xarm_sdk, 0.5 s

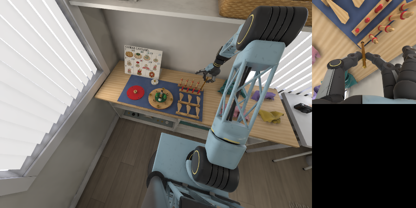R 802 -55 170, 4 4 -100, 71 71 6, 6, tips 0 -17 175, 30 111 167, 0 12 177, -30 110 168. Base. Camera 6 221 900, 49 13 -86, 26 -96 0
arm.set_servo_cartesian([802.1, -54.6, 169.7, 176.5, 0.0, 135.1])
arm.set_gripper_position(34)
arm.move_thumb(0.0, -17.1, 175.0)
arm.move_index(30.3, 110.7, 167.4)
arm.move_middle(0.0, 12.3, 177.4)
arm.move_ring(-30.3, 110.3, 168.5)
base.move(0.0, 0.0, 0.0)

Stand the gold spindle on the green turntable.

arm.set_servo_cartesian([732.8, 26.8, 243.2, 176.5, 0.1, 131.4])
arm.set_gripper_position(0)
arm.move_thumb(0.0, -5.1, 169.6)
arm.move_index(30.3, 94.4, 175.8)
arm.move_middle(0.0, -7.7, 168.4)
arm.move_ring(-30.3, 101.3, 173.2)
base.move(-0.1, 0.0, 0.0)
